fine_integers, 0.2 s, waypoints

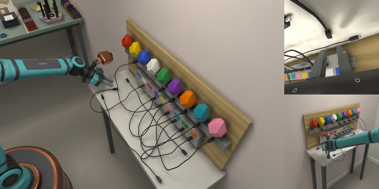R 674 325 878, 79 -7 -61, 9 100 0, 22. Camera 682 -624 1761, 13 68 -72, 98 -18 0
67435,32523,87776,1011,22309,-535,2240

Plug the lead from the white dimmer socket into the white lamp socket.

67690,32469,87139,1016,22328,-533,2240
